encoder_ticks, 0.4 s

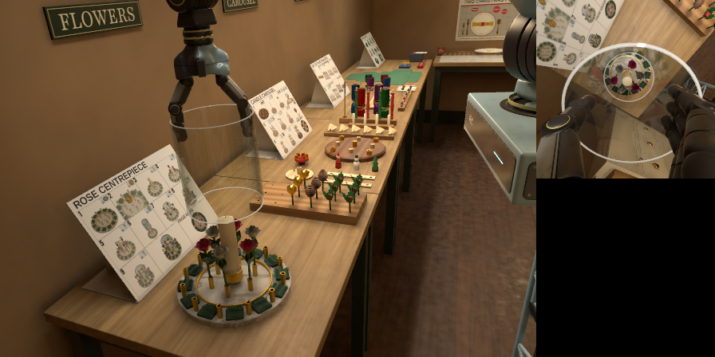R joints -28 35 -40 103 28 52 136, 713 -13 428, 0 0 -100, -94 -35 0, 122, tips 0 -64 181, 30 78 180, 0 81 178, -30 78 179. Torso joints 732. Camera 377 817 692, 23 -88 -41, -97 -22 -7
1725,2450,1596,3222,2365,2635,3594,122,0,-64,181,30,78,180,0,81,178,-30,78,179,732

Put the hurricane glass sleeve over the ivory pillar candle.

1721,2473,1616,3240,2387,2595,3593,152,0,-114,160,30,121,157,0,82,178,-30,122,156,732
